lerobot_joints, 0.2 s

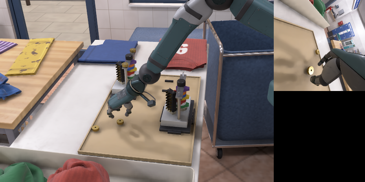R joints 44 53 96 -10 -34, 512 -453 51, -12 -35 -93, 95 -31 0, 26, tips 15 18 124, 15 75 125, 7 43 74. Torso joints 695. Base. Camera 932 547 805, -38 -77 -52, -88 48 -5
{"j1.pos": 44.5, "j2.pos": 52.9, "j3.pos": 95.6, "j4.pos": -10.5, "j5.pos": -33.7, "grip.pos": 27, "thumb_x.pos": 15.4, "thumb_y.pos": 18.4, "thumb_z.pos": 124.5, "index_x.pos": 14.9, "index_y.pos": 74.7, "index_z.pos": 125.4, "middle_x.pos": 6.6, "middle_y.pos": 43.1, "middle_z.pos": 74.3, "t1.pos": 695.0, "forward.pos": 0.0, "left.pos": 0.0, "turn_left.pos": 0.0}

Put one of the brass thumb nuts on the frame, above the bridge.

{"j1.pos": 44.5, "j2.pos": 55.1, "j3.pos": 94.4, "j4.pos": -11.5, "j5.pos": -33.7, "grip.pos": 17, "thumb_x.pos": 15.4, "thumb_y.pos": 27.4, "thumb_z.pos": 123.5, "index_x.pos": 15.9, "index_y.pos": 66.7, "index_z.pos": 124.3, "middle_x.pos": 6.6, "middle_y.pos": 43.1, "middle_z.pos": 72.3, "t1.pos": 695.0, "forward.pos": 0.1, "left.pos": 0.0, "turn_left.pos": 0.0}
